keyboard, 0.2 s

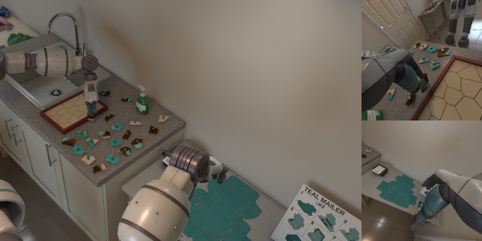R 159 931 728, 0 100 0, 71 0 70, 119, tips 21 -14 152, 30 130 154, 6 130 155. L -350 1294 1467, -2 100 0, -34 -1 94, 0, tips 21 -43 153, 24 -71 155, 8 -55 86. Base. Camera 2286, 6 66 74, 100 -10 0

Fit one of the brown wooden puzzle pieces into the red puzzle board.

L> a13 w18 q15
